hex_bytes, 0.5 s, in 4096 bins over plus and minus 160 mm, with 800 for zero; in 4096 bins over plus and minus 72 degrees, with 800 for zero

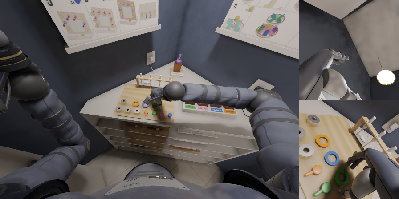R 37 470 346, 0 100 0, -40 0 92, 50, tips 15 14 125, 24 79 126, 6 80 125, -10 40 66, -21 39 60. L -232 -43 208, 62 -70 35, 67 71 23, 96, tips 15 12 123, 21 -106 124, 4 -106 125, -13 -107 122, -28 -104 102. Camera 1392, 0 78 62, 100 0 0

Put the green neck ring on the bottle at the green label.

80880A8427FF8087F07BA800800800800800800800800800800800800800800800800800800800800800000800800800800800800800800800800800800800800800
